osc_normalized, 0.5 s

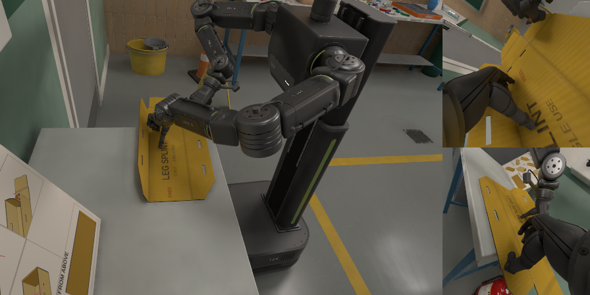R 373 -35 836, 16 14 -98, 73 65 21, 26, tips 13 13 91, 13 65 91, 5 37 62, -9 34 55, -18 33 50. L 518 21 811, 20 0 -98, 0 100 0, 60, tips 12 11 103, 12 -86 105, 5 -37 62, -8 -34 56, -18 -33 50. Base. Camera 607 810 1460, -29 -71 -65, -96 25 15

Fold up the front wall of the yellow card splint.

[-0.015, 0.000, -0.214, 0.121, -0.144, 0.008, 0.35, 0.000, 0.000, 0.000, 0.000, 0.000, 0.000, 0.000, 0.000, 0.000, 0.000, 0.000, 0.000, 0.000, 0.000, 0.000, 0.002, 0.001, -0.006, 0.000, 0.000, 0.000, -0.53, 0.000, 0.000, 0.000, 0.000, -0.021, 0.002, 0.000, 0.000, 0.000, 0.000, 0.000, 0.000, 0.000, 0.000, 0.000, 0.000, 0.000, 0.000]
